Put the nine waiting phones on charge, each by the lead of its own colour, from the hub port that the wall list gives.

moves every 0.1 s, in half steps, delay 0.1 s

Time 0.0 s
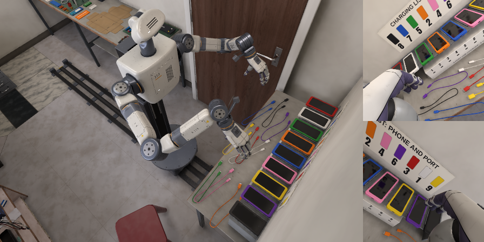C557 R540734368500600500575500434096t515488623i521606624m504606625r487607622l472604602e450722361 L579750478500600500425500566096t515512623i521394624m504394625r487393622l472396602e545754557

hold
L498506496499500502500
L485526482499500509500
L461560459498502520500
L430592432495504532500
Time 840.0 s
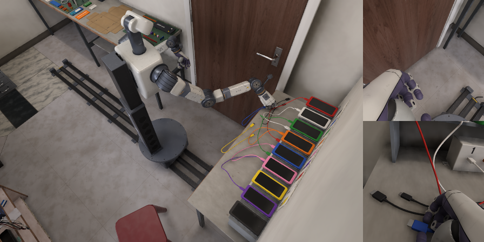C557 R625833494541589520545500411007t518530606i518561608m506543574r490540566l479539560e513799487 L472817574486574434419453465014t517474606i517433608m507457574r490460566l479461560e386810605

Rt500504500i501495500
Rt500499500i500499499
Rt500503499i500496498m500500499r500500499l500500499
Rt500506497i501493496m501500497r500500497l500500497
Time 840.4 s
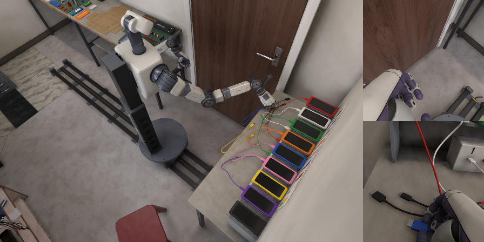C557 R625833494541589520545500411005t518531606i518560608m506543574r490540566l479539559e513799487 L472817574486574434419453465014t517474606i517433608m507457574r490460566l479461560e386810605

Rt501508497i502491496l501500497
Rm500500497r500500497
R499498502m500500497r500500497l501501498
R499492502t500508497m500500497l501500498
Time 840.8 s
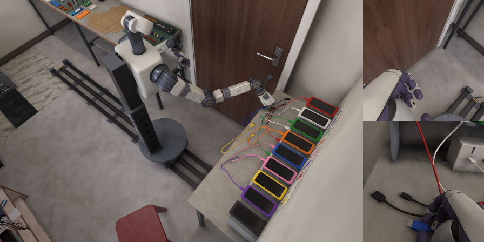C557 R625833494541589520545500411004t518533606i519559608m506544571r490540563l479540556e513799487 L472817574486574434419453465014t517474606i517433608m507457574r490460566l479461560e386810605

R502484501t500507497i500492496m500500497r500500497l500500498
R500476500t500504498i500494497m500500497r500500497l500500498
R500464500t500503499i500495498m500500497l500500498
R500462500r500501498l500501498
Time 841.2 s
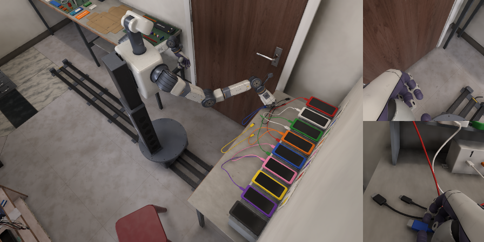C557 R625830494540589520545500411004t518533606i518559608m506544567r490540559l479540554e513799487 L473817574486574434419453465014t517474606i517433608m507457574r490460566l479461560e386810605

R502472501m500501499
Rr499502500l500501500
hold
hold
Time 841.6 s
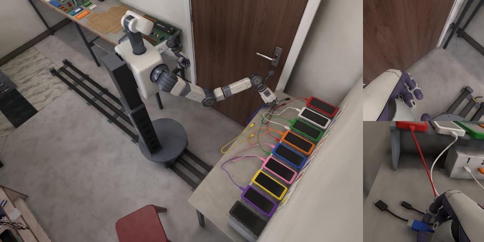C557 R625825494540589520545500411004t518533607i518559609m506544565r490542558l478541552e514798488 L473817574486574434419453465014t517474606i517433608m507457574r490460566l479461560e386810605

hold
hold
R498502499
hold
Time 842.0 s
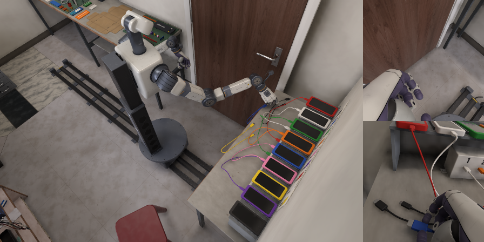C557 R625825494540589520545500411004t518533607i518559609m506545565r490542558l478541553e514798488 L473817574486574434419453465014t517474606i517433608m507457574r490460566l479461560e386810605

hold
hold
hold
hold
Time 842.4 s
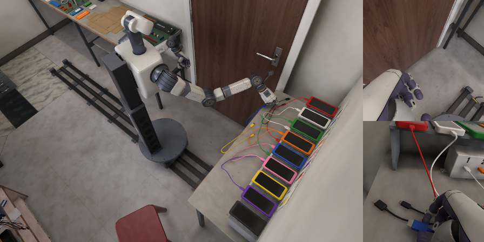C557 R625825494540589520545500411004t518533607i518559609m506545565r490542558l478541553e514799488 L473817574486574434419453465014t517474606i517433608m507457574r490460566l479461560e386810605

hold
hold
R500464500500498500500
R501428498500496500500
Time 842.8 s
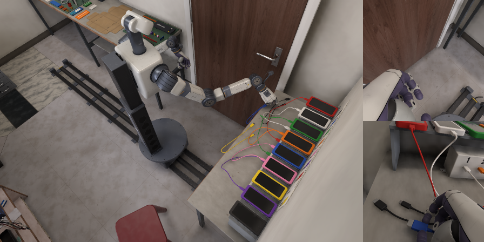C557 R625825494540589520545500411004t518533607i518559609m506545565r490542558l478541553e514799488 L473817574486574434419453465014t517474606i517433608m507457574r490460566l479461560e386810605

R500402496500496500500t500504498
R499400495500494500500t500503498
R500398496500494500500
R500398496498494499500
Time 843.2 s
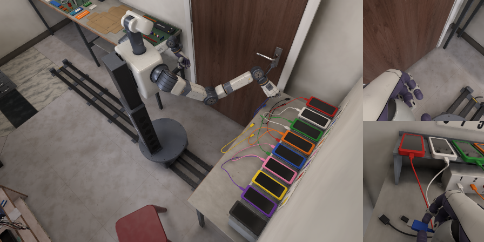C557 R624805493540589522549500413004t518533606i518559609m506545565r490542558l478541553e517795489 L473817574486574434419453465014t517474606i517433608m507457574r490460566l479461560e386810605

R499400495497496498500e529468498
R497400494493496496500
R497398494491498495500
R496400495490498494500
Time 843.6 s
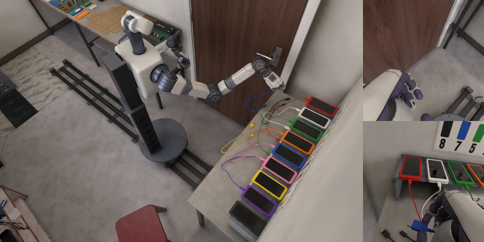C557 R624784492541589520551496414004t518533606i518559609m506545565r490542558l478541553e522789489 L473817574486574434419453465014t517474606i517433608m507457574r490460566l479461560e386810605

R497398494486498492500
R494400494484498491500
R494400494484500491500
R493400492483500490500
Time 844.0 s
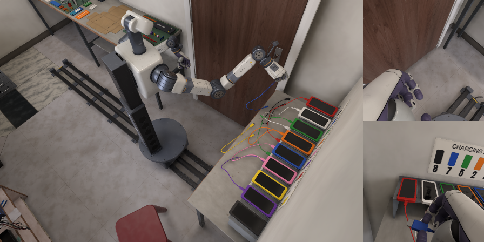C557 R623763491546588512552484416004t518533606i518559609m506545565r490542558l478541553e528781490 L473817574486574434419453465014t517474606i517433608m507457574r490460566l479461560e386810605

R495404493483500490500
R494414494484500491500e520462493
R496446495
hold
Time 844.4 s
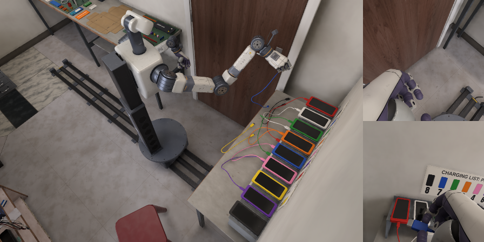C557 R622743489552585501550471418004t518533606i518559609m506545565r490542558l478541553e532773490 L473817574486574434419453465014t517474606i517433608m507457574r490460566l479461560e386810605

R502500501500500500500
hold
hold
hold
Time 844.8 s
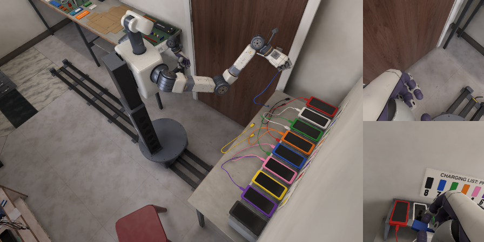C557 R622743489552585501550471418004t518533606i518559609m506545565r490542558l478541553e533771489 L473817574486574434419453465014t517474606i517433608m507457574r490460566l479461560e386809605

hold
hold
hold
hold
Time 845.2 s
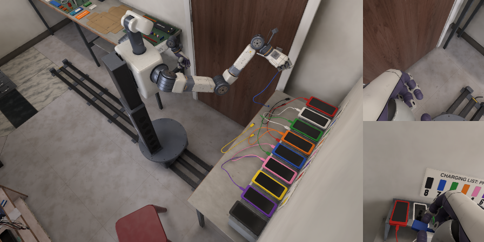C557 R622743489552585501550471418004t518533606i518559609m506545565r490542558l478541553e533771489 L473817574486574434419453465014t517474606i517433608m507457574r490460566l479461560e386809605

hold
hold
hold
hold
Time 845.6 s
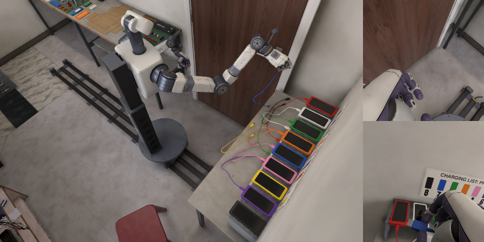C557 R622743489552585501550471418004t518533606i518559609m506545565r490542558l478541553e533772489 L473817574486574434419453465014t517474606i517433608m507457574r490460566l479461560e386809605

hold
hold
hold
hold
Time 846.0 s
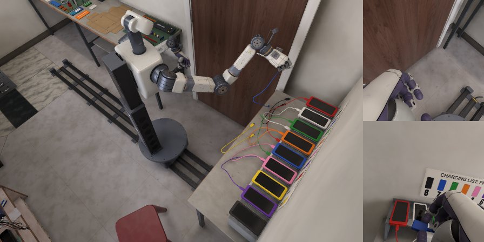C557 R622743489552585501550471418004t518533606i518559609m506545565r490542558l478541553e533772489 L473817574486574434419453465014t517474606i517433608m507457574r490460566l479461560e386809605

hold
hold
hold
hold
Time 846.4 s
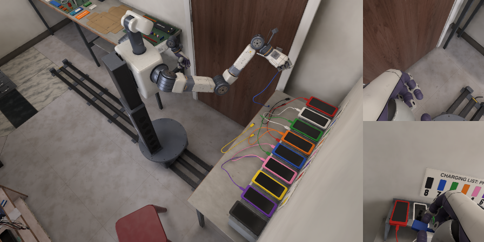C557 R622743489552585501550471418004t518533606i518559609m506545565r490542558l478541553e533772489 L473817574486574434419453465014t517474606i517433608m507457574r490460566l479461560e386809605

hold
hold
hold
hold
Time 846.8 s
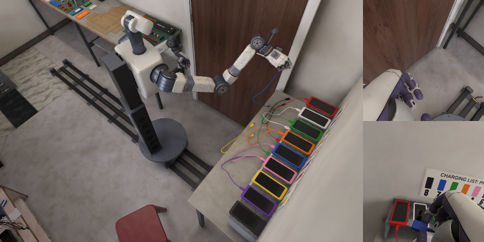C557 R622743489552585501550471418004t518533606i518559609m506545565r490542558l478541553e533772489 L473817574486574434419453465014t517474606i517433608m507457574r490460566l479461560e386809605

hold
hold
hold
hold
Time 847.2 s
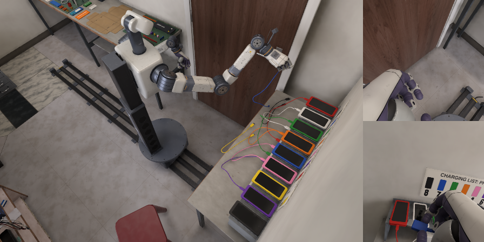C557 R622743489552585501550471418004t518533606i518559609m506545565r490542558l478541553e533772489 L473817574486574434419453465014t517474606i517433608m507457574r490460566l479461560e386809605

R498460496495502497500
R495420493490502494500
R492394491488504493500
R490394490488504493500
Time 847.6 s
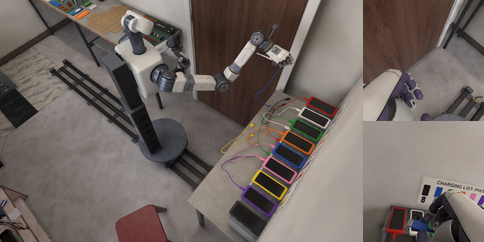C557 R622732488554584497548466419004t518533606i518559609m506545565r490542558l478541553e535767490 L473817574486574434419453465014t517474606i517433608m507457574r490460566l479461560e386809605

R489394487486504492500
R487396483486502492500
R483394477488504493500
R477396471488504493500
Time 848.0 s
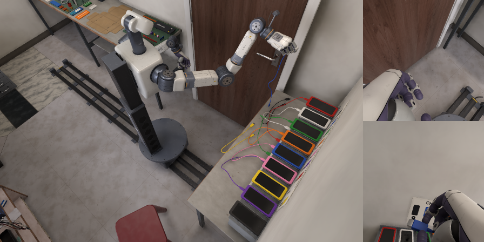C557 R619707483559580487543455422004t518533606i518559609m506545565r490542558l478541553e539750491 L473817574486574434419453465014t517474606i517433608m507457574r490460566l479461560e386809605

R472400465486504492500e510446483
R467408460486504492500e509452475
R462428453488504493500
R458452448490504494500
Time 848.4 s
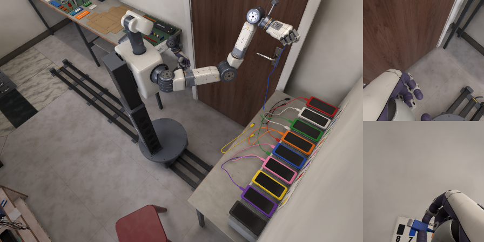C557 R612688475562575477538446425004t518533606i518559609m506545565r490542558l478541553e541740487 L473817574486574434419453465014t517474606i517433608m507457574r490460566l479461560e386810605

R454476444490506494500
R452492438491506495500
R447500432492504498500
R441500427494504499500
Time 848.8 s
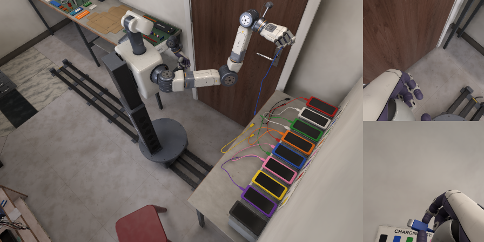C557 R604685464564571471534440427004t518533606i518559609m506545565r490542558l478541553e542743481 L473817574486574434419453465014t517474606i517433608m507457574r490460566l479461560e386810605

R438500423494504499500e499526462
R436500419493506496500e497524468
R434500418493506496500i501494497e497522482
R434500418494506499500i501495497r500500499e497520485
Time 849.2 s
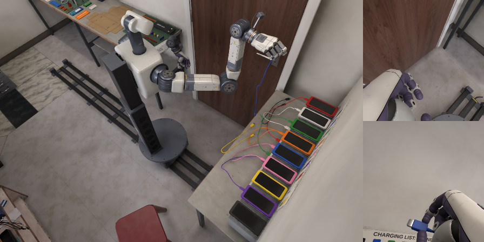C557 R589685445565568465530435430004t518533606i518559609m506545565r490542558l478541553e541749472 L473817574486574434419453465014t517474606i517433608m507457574r490460566l479461560e386810605

R434502418494504499500i501494497e497512473
R432500417494504499500i501495497
R433500416
R433502416498502499500t500503499
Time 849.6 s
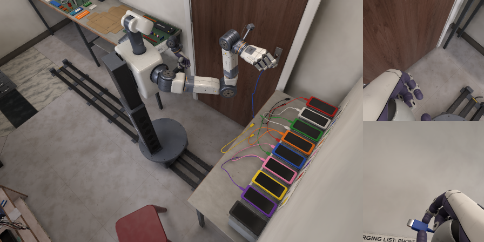C557 R577685429564566461528433432004t518533606i518559608m506545565r490542558l478541553e541751467 L473817574486574434419453465014t517474606i517433608m507457574r490460566l479461560e386810605

R434504418498502499500
R432504417
R433502416e493490448
R433502416
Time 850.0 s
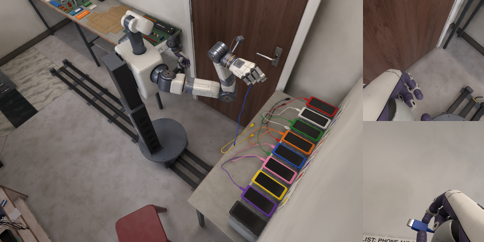C557 R563685412565565460527432432004t518533607i518559608m506545565r490542558l478541553e540750458 L473817574486574434419453465014t517474606i517433608m507457574r490460566l479461560e386810605

R433502416
R435504417
R435504417t501504498i501494497
R435504417
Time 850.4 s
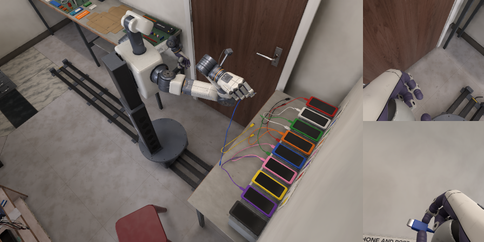C557 R549686394565565460527432432004t518533607i518559608m506545565r490542558l478541553e538746448 L473817574486574434419453465014t517474606i517433608m507457574r490460566l479461560e386810605

R434504414t500503499i501495498m500500499
R436506415i501495497
R438508416502500501500
R438512419503498502500t500505498i501494497r500501499l500500499
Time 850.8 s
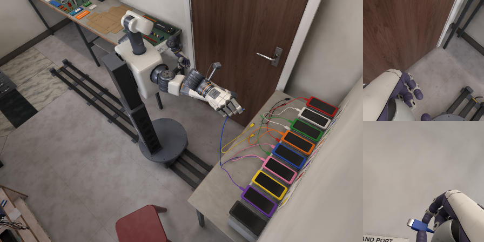C557 R536687376564566461527432432004t518532607i518559608m506545564r490542558l478541553e535740437 L473817574486574434419453465014t517474606i517433608m507457574r490460566l479461560e386810605

R444516424505496503500t500504498i501495497
R447520428505494503500i501495498
R453524434505492503500
R459526439508490502500l501500501
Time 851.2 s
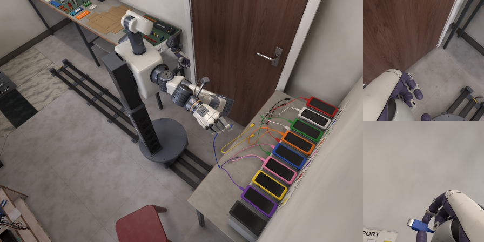C557 R525691361564568465531435430004t518533606i519559608m506545564r490543557l478541552e528735425 L473817574486574434419453465014t517474606i517433608m507457574r490460566l479461560e386810605

R464526447508492502500t500503499m500500501r500500501
R467520453507494504500
R473512459503496502500
R475504463
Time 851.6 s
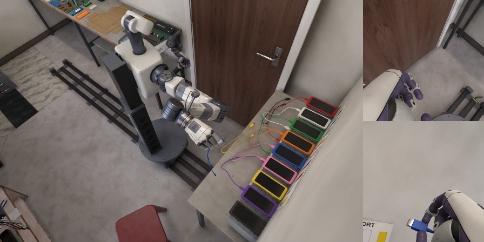C557 R517696350565571473537440429004t518532607i519559609m506544565r490543558l479541553e521733416 L473817574486574434419453465014t517474606i517433608m507457574r490460566l479461560e386810605

R477500468
R481498473
R489500482
R497500494
